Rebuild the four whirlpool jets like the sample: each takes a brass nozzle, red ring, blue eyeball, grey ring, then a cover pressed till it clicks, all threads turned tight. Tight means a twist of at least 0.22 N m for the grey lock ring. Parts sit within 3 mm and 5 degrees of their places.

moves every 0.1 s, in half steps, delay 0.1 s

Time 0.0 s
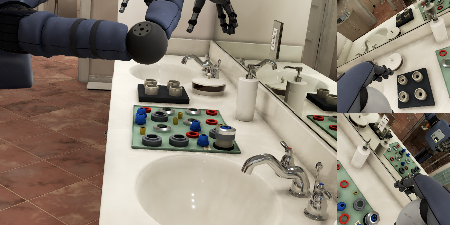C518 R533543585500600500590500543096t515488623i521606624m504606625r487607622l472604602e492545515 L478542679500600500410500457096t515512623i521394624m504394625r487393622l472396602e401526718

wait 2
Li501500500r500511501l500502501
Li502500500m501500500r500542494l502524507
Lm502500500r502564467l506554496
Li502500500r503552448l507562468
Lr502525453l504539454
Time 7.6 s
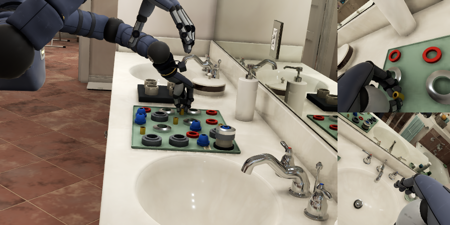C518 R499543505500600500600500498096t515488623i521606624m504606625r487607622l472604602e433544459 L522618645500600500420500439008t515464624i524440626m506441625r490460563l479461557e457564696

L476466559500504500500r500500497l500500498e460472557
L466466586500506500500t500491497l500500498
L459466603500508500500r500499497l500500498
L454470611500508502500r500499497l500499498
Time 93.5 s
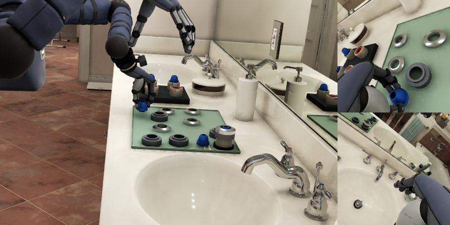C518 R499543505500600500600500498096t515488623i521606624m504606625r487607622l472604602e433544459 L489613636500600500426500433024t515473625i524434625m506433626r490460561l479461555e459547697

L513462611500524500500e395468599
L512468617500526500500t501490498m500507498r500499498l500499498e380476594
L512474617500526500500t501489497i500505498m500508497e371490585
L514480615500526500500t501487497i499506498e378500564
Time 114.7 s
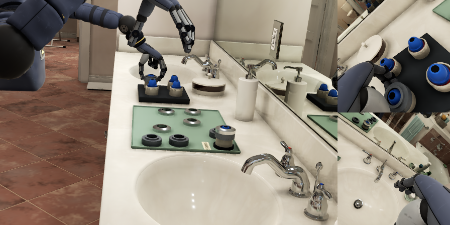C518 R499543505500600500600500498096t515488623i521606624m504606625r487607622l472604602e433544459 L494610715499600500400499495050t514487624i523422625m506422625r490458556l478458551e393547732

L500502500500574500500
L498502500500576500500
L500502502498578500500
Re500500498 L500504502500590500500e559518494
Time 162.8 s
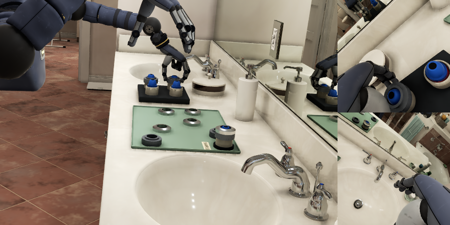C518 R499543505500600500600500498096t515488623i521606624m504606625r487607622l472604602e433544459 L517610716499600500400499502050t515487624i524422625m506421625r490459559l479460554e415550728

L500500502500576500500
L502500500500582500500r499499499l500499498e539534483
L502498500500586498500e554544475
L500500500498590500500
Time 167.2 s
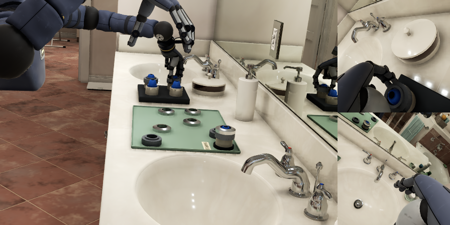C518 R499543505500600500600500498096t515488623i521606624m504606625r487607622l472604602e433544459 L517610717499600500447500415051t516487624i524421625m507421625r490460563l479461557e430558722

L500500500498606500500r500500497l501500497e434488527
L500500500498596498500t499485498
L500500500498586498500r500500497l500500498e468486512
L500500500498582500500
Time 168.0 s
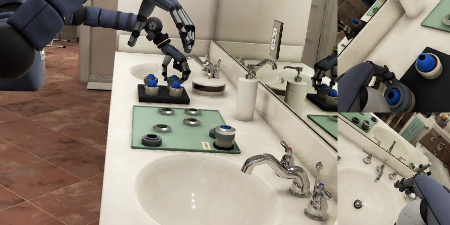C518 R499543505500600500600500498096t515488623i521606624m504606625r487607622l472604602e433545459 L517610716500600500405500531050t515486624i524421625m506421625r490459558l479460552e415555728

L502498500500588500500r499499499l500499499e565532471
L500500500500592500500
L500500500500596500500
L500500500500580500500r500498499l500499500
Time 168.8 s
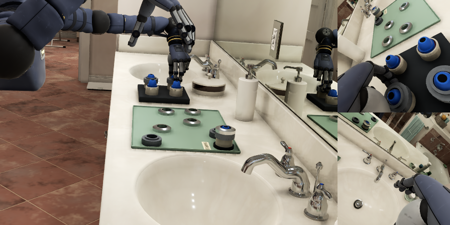C518 R499543505500600500600500498096t515488623i521606624m504606625r487607622l472604602e433544459 L517610716500600499469501595050t516487624i524422625m506421625r490457556l478458551e439560715

Lt500491499i500504499m500504499
L500500500500492500500t500499500i500501500m500501500
L502500502500458500500t500501500i500499500m500499500
L502500502502422500500t500502500i500497500m500497500
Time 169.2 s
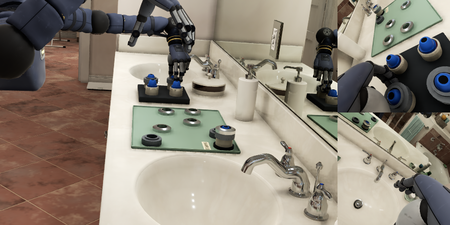C518 R499543505500600500600500498096t515488623i521606624m504606625r487607622l472604602e433544459 L517610716500600500463500593052t516488624i524421625m507421625r490457556l478458551e439561715

L498498502500408500500t500503500i499497500m500496500e402494553
L498498500498408498500
L498500498500410498500t500501500
L500500498500416500500i500499500
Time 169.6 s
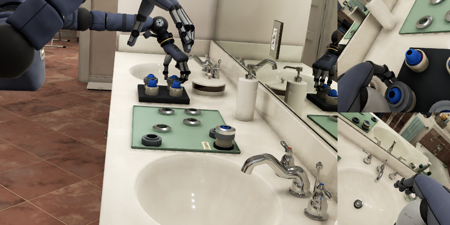C518 R499543505500600500600500498096t515488623i521606624m504606625r487607622l472604602e433544459 L517610717500600500414499551058t515491624i523418625m507417625r490457556l478458551e421560725

L502498498498422500500r500501502l500500503
L500500500498422500500t500499500r500502506l501502505
L500502500500420500500r500502504l501503506
L500500502500416500500r500502506l500501503
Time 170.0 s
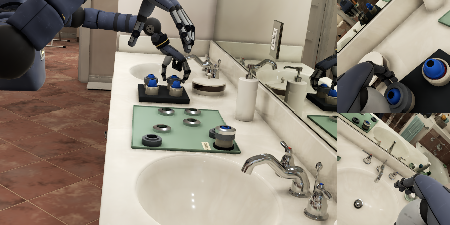C518 R499543505500600500600500498096t515488623i521606624m504606625r487607622l472604602e433544459 L517610717499600500400499494058t515490624i523417625m507417625r490458559l478459554e414557728

L502498500500408500500r500501505l500500502
L502500500502396500500r500501505l500500502
L502500500502390500500r500500502
L500500500500388500500r500500501
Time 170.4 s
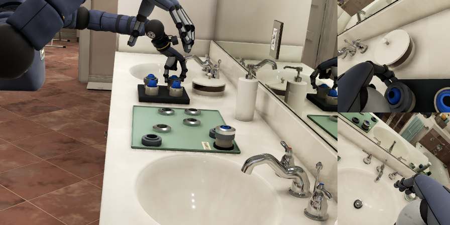C518 R499543505500600500600500498096t515488623i521606624m504606625r487607622l472604602e433544459 L517610717500600500428500431058t515490624i523417625m507417625r490460565l478460558e420559726

L500500500500386500500l501500501e588510452
L500500500502386502500
L500500500500386502500
L498500498500388502500e585506429
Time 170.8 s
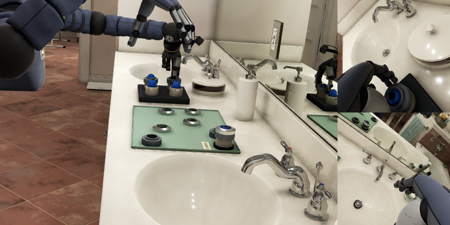C518 R499543505500600500600500498096t515488623i521606624m504606625r487607622l472604602e433544459 L517610717501600500503500400058t515490624i523417625m507417625r490460566l479460559e437562716

L496502497499420504500
L498500498500466502500
hold
L498500502
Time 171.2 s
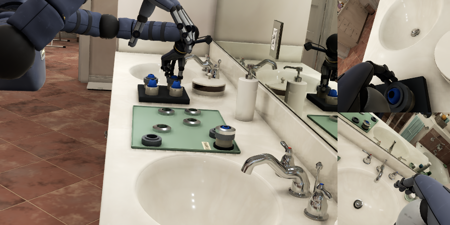C518 R499543505500600500600500498096t515488623i521606624m504606625r487607622l472604602e433544459 L517610717500600500547500412058t515490624i523417625m507417625r490460566l479460559e449563706

hold
hold
hold
hold
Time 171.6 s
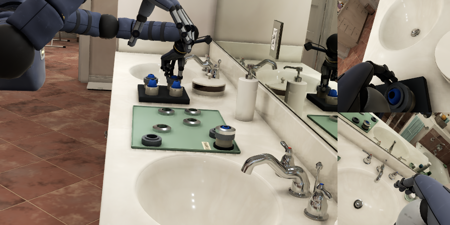C518 R499543505500600500600500498096t515488623i521606624m504606625r487607622l472604602e433544459 L517610717500600500547500412058t515490624i523417625m507417625r490460566l479460559e449563706

L500502500
hold
hold
hold
Lt500495500i500505500m500505500
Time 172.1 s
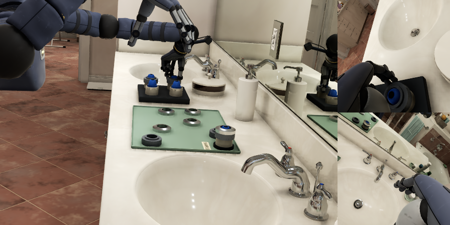C518 R499543505500600500600500498096t515488623i521606624m504606625r487607622l472604602e433544459 L517610717500600500547500412058t515490624i523417625m507417625r490460566l479460559e449563706

L498498500500508500500
L500498500500546500500t500495500i500505500m500505500
L500500500500586500500t500498500i500501500m500501500e440490556
L500500500500608500500t500492499i500503499m500503499r500500499l500500499
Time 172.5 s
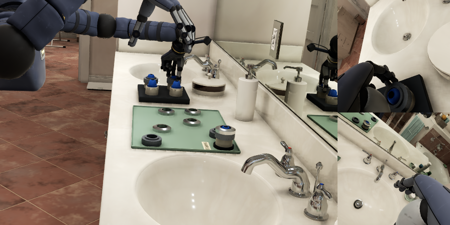C518 R499543505500600500600500498096t515488623i521606624m504606625r487607622l472604602e433544459 L517610717500600500526500403053t515488624i524420625m506420625r490460566l479460559e447563709

L500500500500612500500t501486499i500506500m500506499r500500497l500500497
L500500500500610500500t500485498i499507499
L500500500498610500500t500485498i499508499m500508498r500500497e412482548
L500500500498612500500t500485498i499508499r500500497l501499498
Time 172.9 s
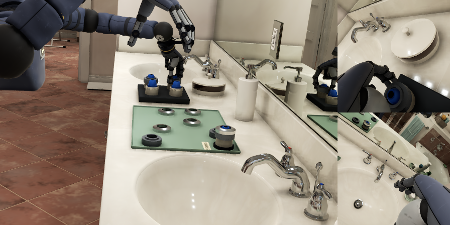C518 R499543505500600500600500498096t515488623i521606624m504606625r487607622l472604602e433544459 L517610716499600500447500415051t516486624i524421625m506420625r490460563l479460556e430560721

L500500500498610498500l501499498
L500498500498600498500r500500497l501499498e451484519
L500500500498588500500r500500497l500500498
L502500500498582500500
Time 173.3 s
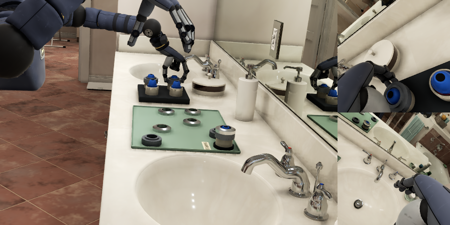C518 R499543505500600500600500498096t515488623i521606624m504606625r487607622l472604602e432544459 L517610716499600500403499477050t516486624i524421625m506421625r490460560l479459554e415557728

L502498500498578498500m500508499r500499497l500500498
L502498500500578498500
L502498500500580500500
L502498500500584500500r499499499l500499499
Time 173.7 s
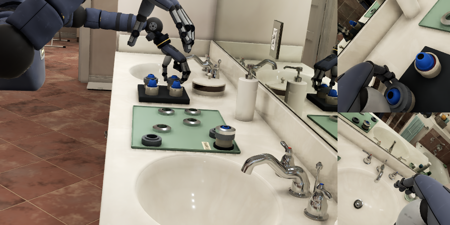C518 R499543505500600500600500498096t515488623i521606624m504606625r487607622l472604602e433544459 L517610716500600500406500534050t516486624i524421625m506421625r490459557l479459552e415558728

L500500500500588500500
L500500500500594500500
L500500500500596500500t498484498r500498499
L500500498500574500500
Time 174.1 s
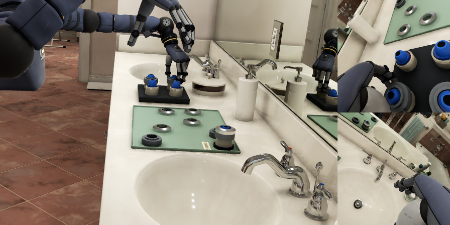C518 R499543505500600500600500498096t515488623i521606624m504606625r487607622l472604602e433544459 L517611716500600500447500585050t517486624i524421625m506421625r490458556l478458551e429561722

L500498498500536502500
hold
hold
Lt498485498i499506499m500506498
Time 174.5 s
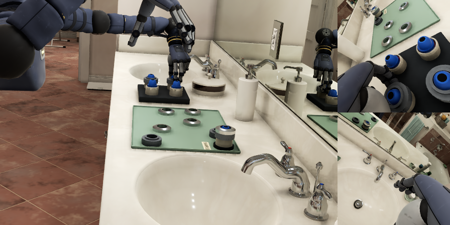C518 R499543505500600500600500498096t515488623i521606624m504606625r487607622l472604602e433544459 L517611716500600499469501595050t516487624i524422625m506422625r490457556l478458551e440560715

Lt499493499i500503499m500503499
L502500500500492500500t501500500i500499500m500501500
L502500500500458500500t500502500i500498500m500499500
L500500502500420500500t500502500i500497500m500497500e409502556
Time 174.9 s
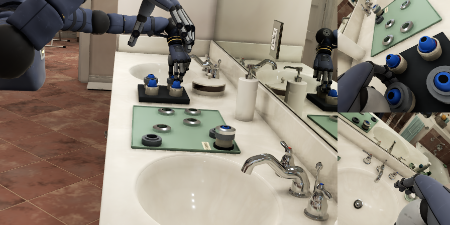C518 R499543505500600500600500498096t515488623i521606624m504606625r487607622l472604602e433544459 L517611716500600500463500593053t516489624i524421625m506421625r490457556l478458551e439561715

L498498500500406500500t501502500i500497500m500496500
L496498499500408500500
L498500498500412498500t500501500i500498500m500498500r500502502l500501502
L500500498500416498500t499500500r500502504l500502504
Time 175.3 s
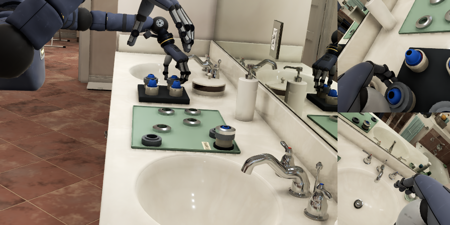C518 R499543505500600500600500498096t515488623i521606624m504606625r487607622l472604602e433544459 L517610717499600501414499551058t516491624i524418625m506418625r490457556l478458551e421560725

L500500500498420500500t499499500m500499500r500501503l500501503
L500500500498422500500r500501506l501501505
L500502500500422500500
L500498502500420500500r500501505l501501504
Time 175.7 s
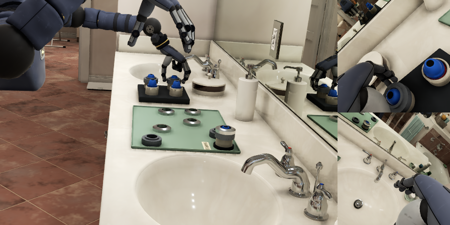C518 R499543505500600500600500498096t515488623i521606624m504606625r487607622l472604602e433544459 L517611716500600500400500494058t516490624i524417625m506417625r490459561l478460556e414558728

L502498500500410500500r500500502l500500502
L502500500500398500500r500500502l500500502
L502500500500390500500l500500501e569512471
L500500502502388500500
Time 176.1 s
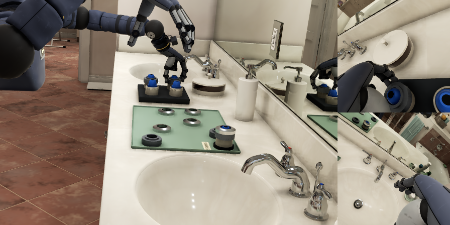C518 R499543505500600500600500498096t515488623i521606624m504606625r487607622l472604602e433544459 L517610716500600499427499432058t516490624i524417625m506417625r490460565l479461559e420559726

L500500502502388502500e589508452
L500502500500388502500
L500500500500386502500
L498500498500386502500
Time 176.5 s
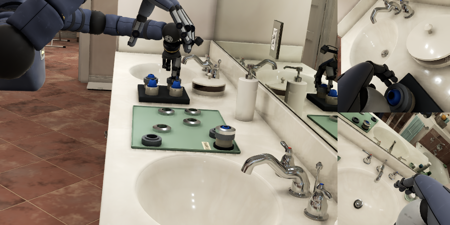C518 R499543505500600500600500498096t515488623i521606624m504606625r487607622l472604602e433544459 L517610717501600500500500400058t515490624i524417625m506417625r490460566l479461559e437561717

L496502497500416502500
L496502497500462502500
hold
L498500500
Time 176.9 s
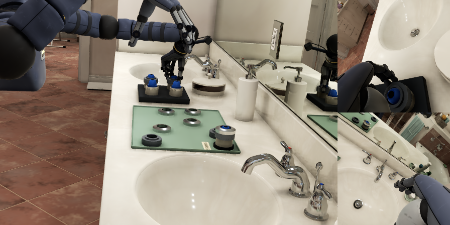C518 R499543505500600500600500498096t515488623i521606624m504606625r487607622l472604602e433544459 L517610717500600500547500412058t515490624i524417625m506417625r490460566l479461559e449563706

Lt500499500i500502500m500501500
Lt500495500i500506500m500505500
L502500500
L500500500500528500500t499495500i500505500m500505500e483492520
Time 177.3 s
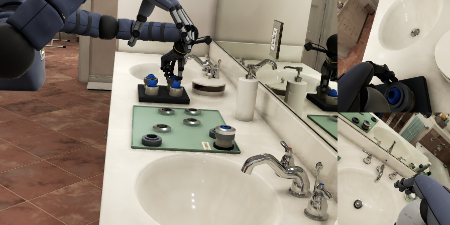C518 R499543505500600500600500498096t515488623i521606624m504606625r487607622l472604602e433544459 L517610717500600500547500412054t515488624i524420625m506419625r490460566l479461559e449563706

L500500500500572500500t500498500i500501500m500501500
L500500502500602500500t501492499i499504500m500504499r500500499l500500499
L500500500500612500500t501486499i499506500m500506499r500500497l501500497
L500500500500612500500t501484498i499507499e413484559
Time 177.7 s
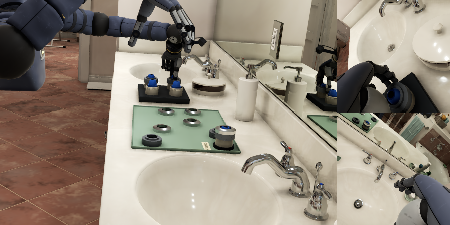C518 R499543505500600500600500498096t515488623i521606624m504606625r487607622l472604602e433544459 L517611717500600500493500400052t516488624i524421625m506421625r490460565l478461559e440562714

L500500500500612500500t500484498i499508499m500507498r500500497
L500500500498610500500r500500497l501500498
L500500500498610500500m500508498l501500498
L500500500498604500500r500500497l500500498e446480523
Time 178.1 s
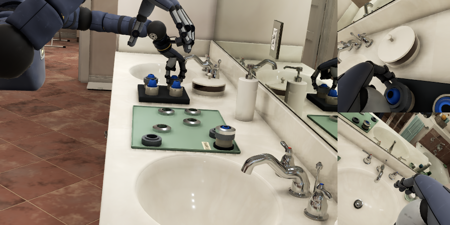C518 R499543505500600500600500498096t515488623i521606624m504606625r487607622l472604602e433544459 L517611716499600500422499437051t516486624i523421625m506421625r490460561l479461556e423559725

L500500500498594500500i500508499r500500497l500500498
L500500500498584498500
L502500500498580498500r500499498l500499498
L502498502498578500500
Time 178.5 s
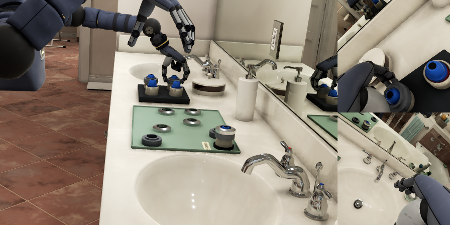C518 R499543505500600500600500498096t515488623i521606624m504606625r487607622l472604602e433544459 L517611716500600500400500500050t515486624i524421625m506421625r490460558l479461553e414557728

L502498500500578500500
L502500500500582500500m500507499r499499499l500499499
L500500500500588500500
L500500500500592500500
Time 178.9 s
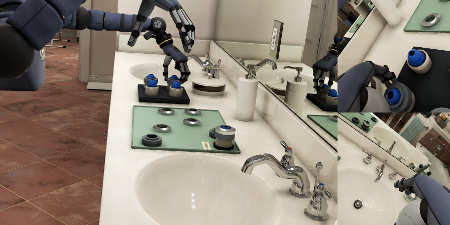C518 R499543505500600500600500498096t515488623i521606624m504606625r487607622l472604602e433544459 L517611716499600500417499556051t516487624i524421625m506421625r490459557l478459552e419559726

L500500500500596500500t499484498r500499499l500499499
L500500500500586500500
L500498498500550500500
hold
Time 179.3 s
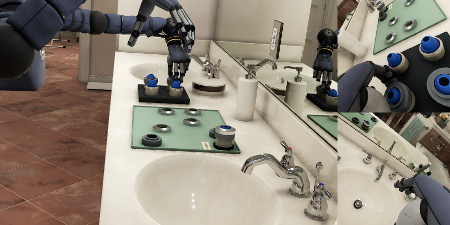C518 R499543505500600500600500498096t515488623i521606624m504606625r487607622l472604602e433544459 L517611716501600500466500594050t516487624i524422625m506422625r490458556l478458551e437561717

hold
hold
Lt499490499i499505500m500504499
L502500500500494502500t500498500i500501500m500501500
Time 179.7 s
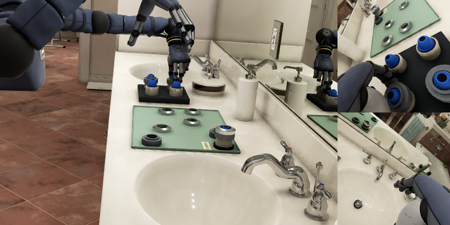C518 R499543505500600500600500498096t515488623i521606624m504606625r487607622l472604602e433544459 L517611716500600500468500595051t516487624i524422625m506421625r490458556l478458551e439561715

L502500500500460502500t500501500i500499500m500499500
L500500500500424500500t500502500i500497500m500497500e414498555
L498498500500410500500t501502500i500496500m500496500
L496500499500408500500t501502500
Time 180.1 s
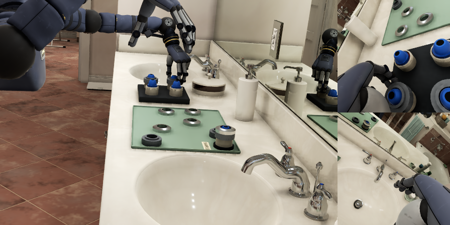C518 R499543505500600500600500498096t515488623i521606624m504606625r487607622l472604602e433544459 L517611716499600500436499577055t515490624i524420625m506420625r490458556l478458551e431561721

L500500500500412498500i500498500m500498500
L500500498500416498500t499500500r500502503l500500502
L500500498500420498500t499499500m500499500r500502506l501502505
L500500500498422500500r500500505l500502503
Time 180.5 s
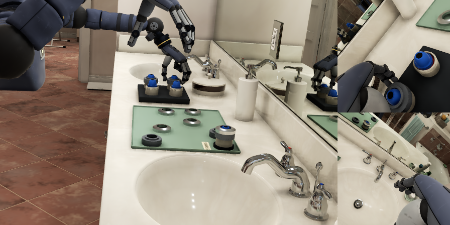C518 R499543505500600500600500498096t515488623i521606624m504606625r487607622l472604602e433544459 L517611716500600501403499524059t516491624i524417625m506417625r490459558l478458552e416558727

L500500502498422500500r500500503l501502505
L500500502500420500500r500500502l500500503
L502498500500412500500r500500502
L502498500500400500500r500500502l500500502
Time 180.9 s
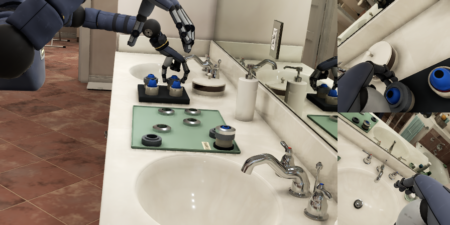C518 R499543505500600500600500498096t515488623i521606624m504606625r487607622l472604602e433544459 L517611716500600500406500466058t515490624i524417625m506417625r490459562l478460557e415557728

L502500500500390500500r500500502l501501502
L502500502502386500500r500500502
L500500502502386502500r500500502e589510452
L498500500500388502500
